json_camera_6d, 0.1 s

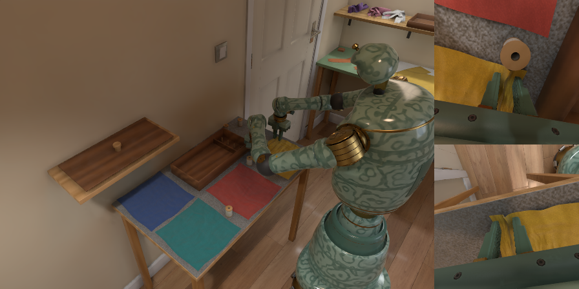R 327 -38 1765, 3 77 63, 75 40 -53, 20. L 192 62 1647, 3 78 62, -74 -40 54, 21. Base. Camera 1106, -3 -78 -63
{"right": {"position": [0.327, -0.038, 1.765], "rotation": [0.663, -0.487, 0.568, 0.748, 0.405, -0.526], "gripper": 0.020}, "left": {"position": [0.192, 0.062, 1.647], "rotation": [-0.670, 0.480, -0.566, -0.741, -0.400, 0.539], "gripper": 0.021}, "base": [0.000, 0.000, 0.000]}

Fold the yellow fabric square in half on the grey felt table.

{"right": {"position": [0.327, -0.037, 1.766], "rotation": [0.664, -0.488, 0.567, 0.748, 0.407, -0.525], "gripper": 0.020}, "left": {"position": [0.192, 0.064, 1.648], "rotation": [-0.671, 0.478, -0.567, -0.741, -0.401, 0.538], "gripper": 0.018}, "base": [0.000, 0.000, 0.000]}
